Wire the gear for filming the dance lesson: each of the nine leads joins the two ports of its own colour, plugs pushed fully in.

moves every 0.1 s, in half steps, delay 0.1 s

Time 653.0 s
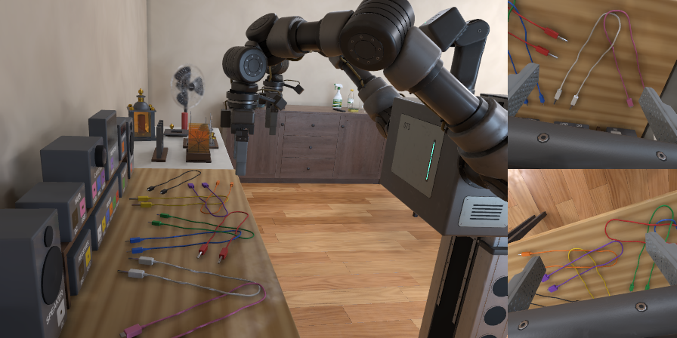C517 R517561560500600500509500400110e565483599 L496560450500600500509500400110e551487418

hold
R500496500 L500496500
R500484500e500484500 L500484500e500484500
R500468500e500468500 L500468500e500468500
R500450500e500454500 L501452498e500454500
R503442499e503448497 L503442499e503450503
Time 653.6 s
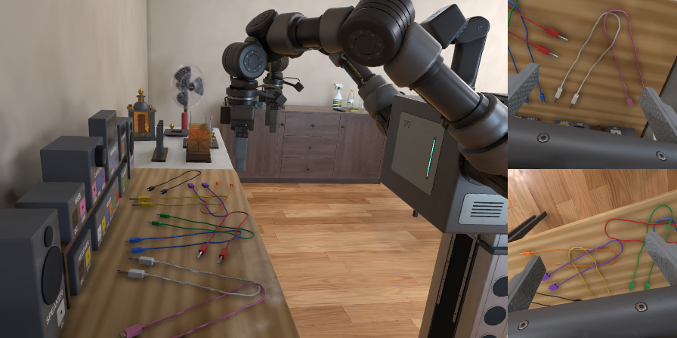C517 R517557560500600500509500400110e565478599 L495556450500600500509500400110e551482419

R501444498e503448499 L502444501e503450503
R500450500e501450498 L500448500e501450503
R500452500e500452500 L500452500e500452500
R500454500e499454502 L498454499e500454500
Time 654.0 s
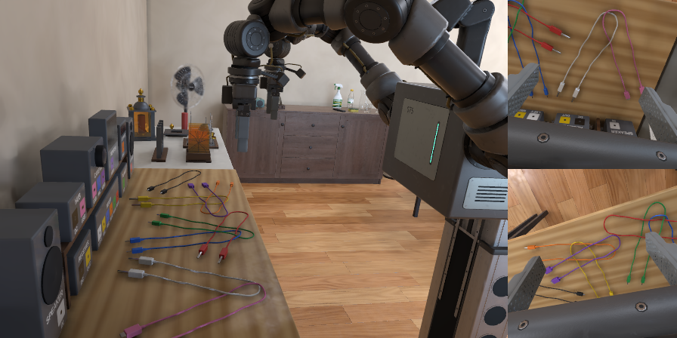C517 R517546560500600500508500400110e566468599 L496545450500600500509500400110e552472419

R500454500e500454500 L500454500e500454500
R502454501e500454500 L501454498e500454500
R500454500e500454500 L500454500e501454498
R501462498e497458503 L500464500e498458495
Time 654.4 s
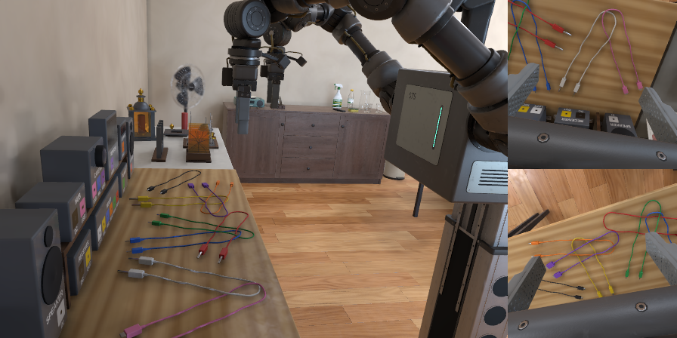C517 R517537560500600500508500400110e566459599 L496536450500600500509500400110e552463419

R500478500e494470504 L500478500e494470493
R500492500
hold
hold
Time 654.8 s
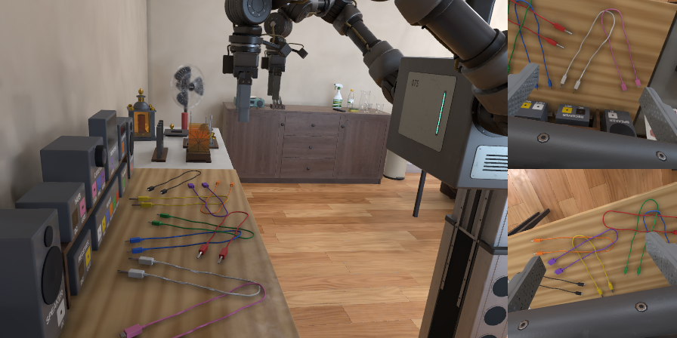C517 R517533560500600500509500400110e565455600 L496533450500600500509500400110e551460418

hold
hold
B501500499
B507500492
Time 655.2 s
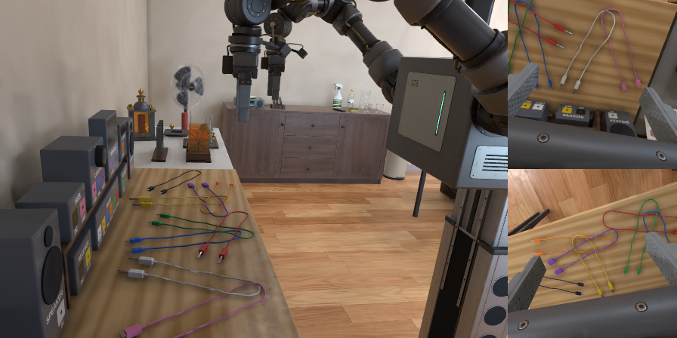C517 R517533560500600500509500400110e565455599 L496532450500600500509500400110e551460418

B518500477
B530499460
R492504505 L491504507 B541498446
R493506508 L490504509 B550497437
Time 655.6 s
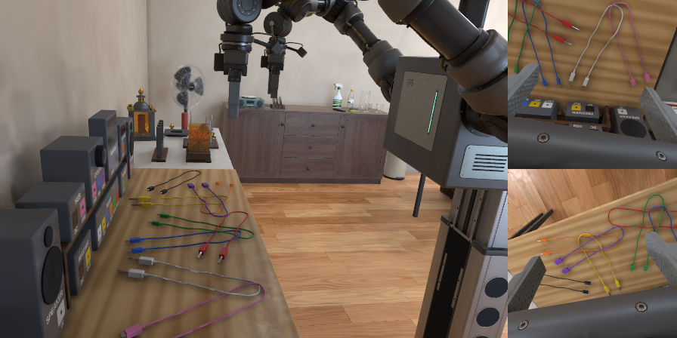C517 R516532568500600500500500400110e566455606 L485532461500600500500500400110e533460427

R497504507 B556497431
L499500504 B557496429
B555496430
B549497438
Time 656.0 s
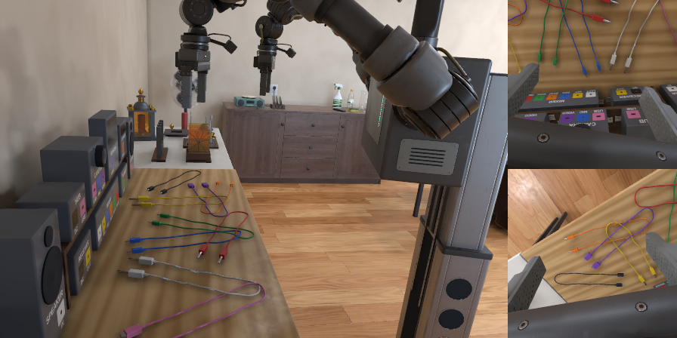C517 R511533593500600500480500402110e570455619 L459533495500600500480500402110e500460452

B541498450
B531498461
R502496494 L503496493 B518499477
L505496491 B507499494
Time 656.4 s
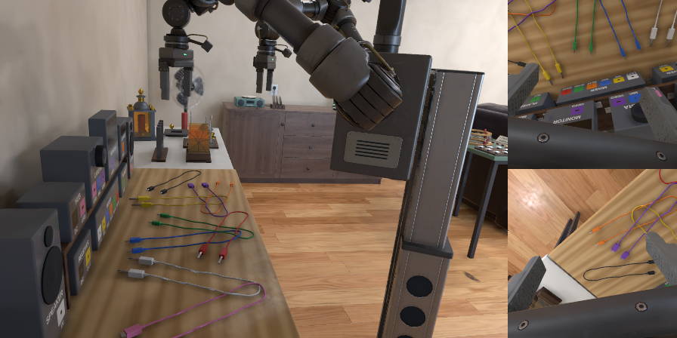C517 R512533611500600500466500406110e573455626 L446533521501600500466500406110e484460468

R504494491 L506496490 B501499508
B500499518
B501500529
L494502498 B503500540
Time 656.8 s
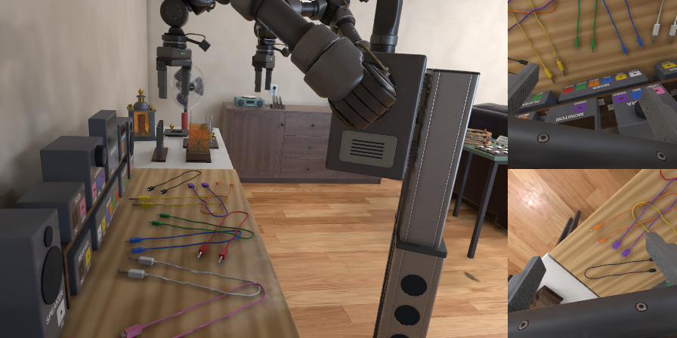C517 R508532607500600500469500405110e565455625 L446532515500600500469500405110e484460463

R493502502 B504500550
B504500558
R500498494 B504500566
B505500572
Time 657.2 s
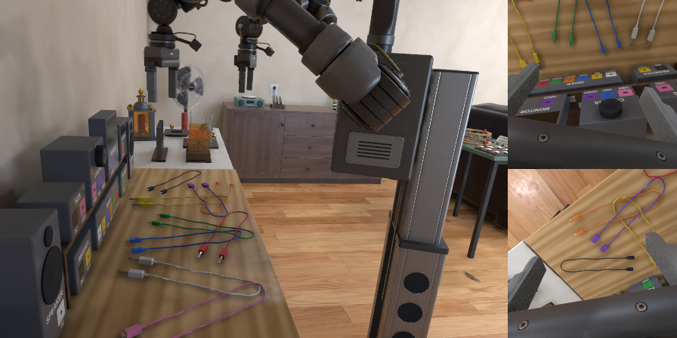C517 R491533597500600500481500402110e549455622 L442533497500600500481500402110e487460451

R501498496 L502498494 B505500576
R498500499 B506500580
B506500582
B506500582
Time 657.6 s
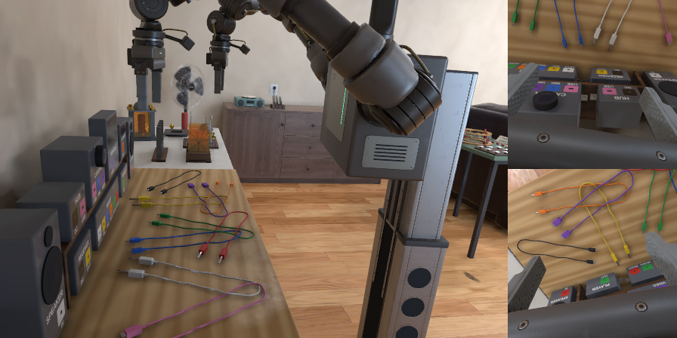C517 R466533569500600500506500400110e511455605 L443532460500600500507500400110e499460424

B506500581
B506500578
B505500574
B504500567
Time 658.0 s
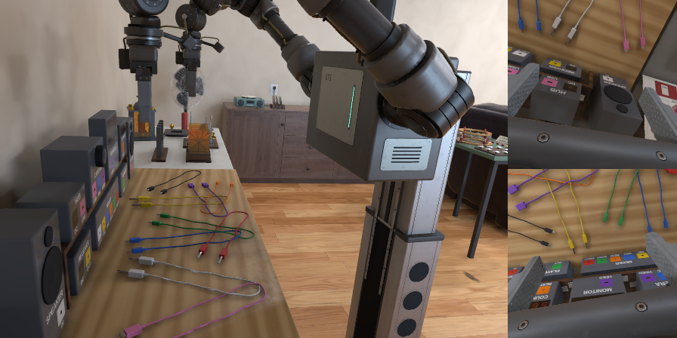C517 R449533538500600500529500404110e485455584 L452532426500600500530500404110e515460405

B504500560
L500498504 B504500552
R501500503 B504500543
B503500533
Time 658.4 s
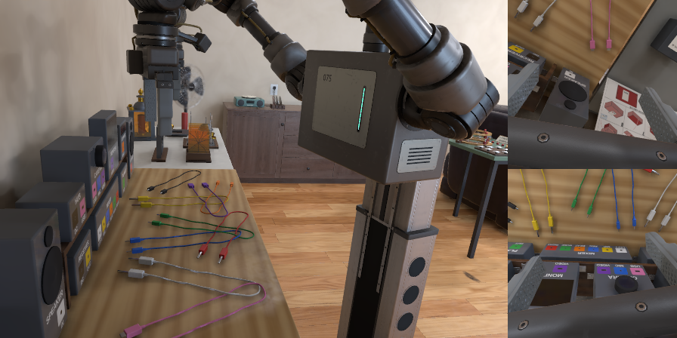C517 R443533516500600500544500410110e473455571 L462532406500600500544500410110e525460396

B502500522
R500500504 B501499511
L500498506
hold
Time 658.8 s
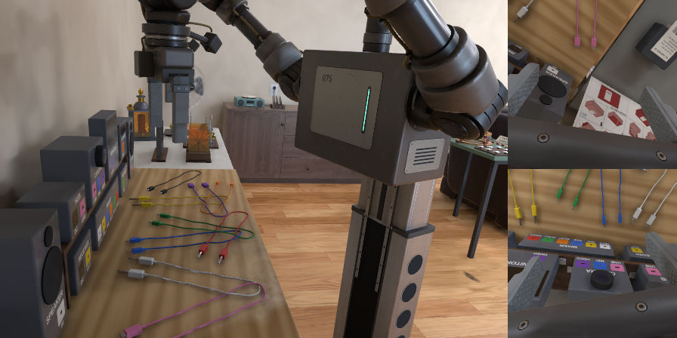C517 R440533505500600500550500414110e467455562 L468532397500600500550500414110e532460392

L499500504
hold
hold
hold
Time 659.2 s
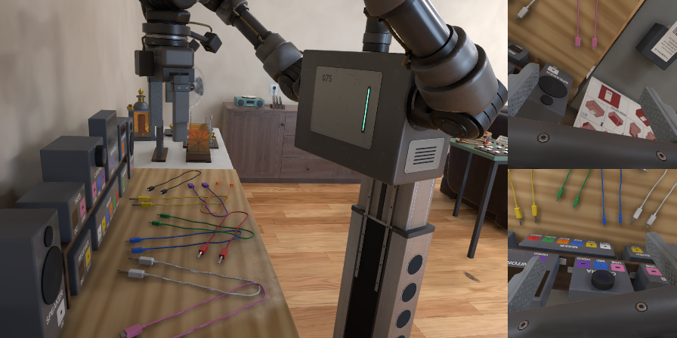C517 R440533506500600500550500413110e467455562 L467532398500600500550500413110e531460393

R502498501
hold
hold
R500500500
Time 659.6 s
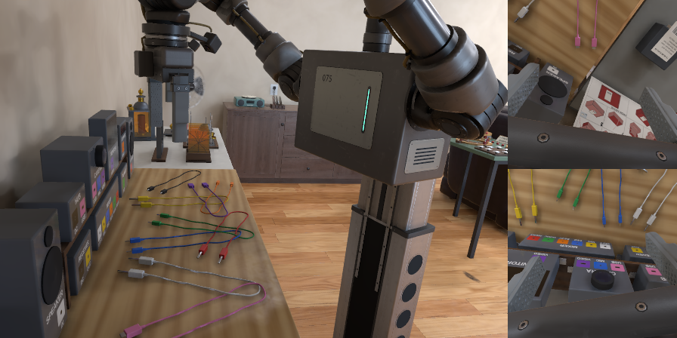C517 R440533506500600500550500413110e467455562 L467532398500600500550500413110e531460393

R501500498500500500460 L501500498 B500500500
R501510492501490496460 L516500480500498500500
R501526481505474493460 L536500456500494500500
R500544468508458490460 L558500428500490500500
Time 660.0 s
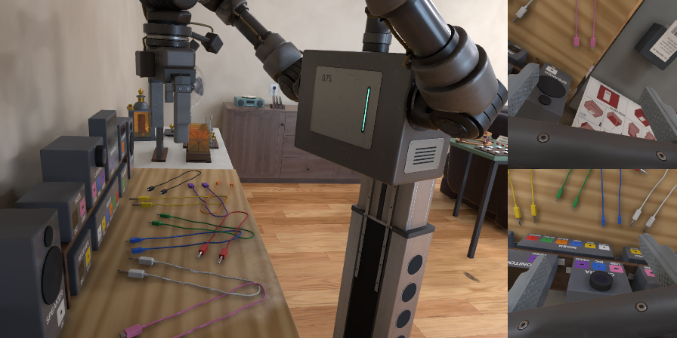C517 R440535505502600501556500417083e465456560 L470532395500600500551500414110e534459389

R499556457511446489460 L575500411500488500500
R500562451513440488461 L589500403500488500500e585488408
R500564451514438491500 L596500406500488500500e596480419
R499564452514438491500 L603498416500486500500e602478430
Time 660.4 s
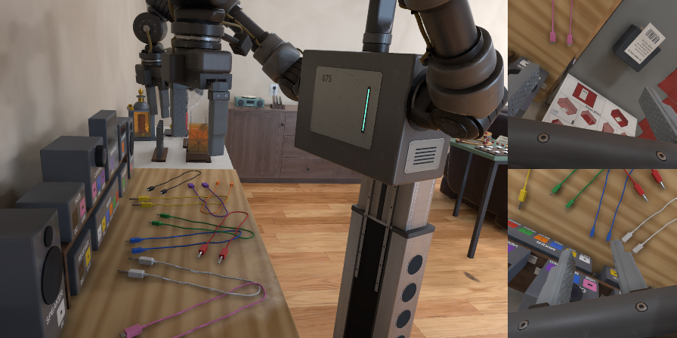C517 R440545497507599510580500440032e461458549 L484533379500600500557500418110e544458375

R498566456516438493500 L606498425501486498500e602486434
R498566456516438493500 L610498431501486498500e606494436
R497566452517440496500e492536394 L613500434501486498500e607502440
R496566449518440498500e493544395 L618500438500484500500e613506445
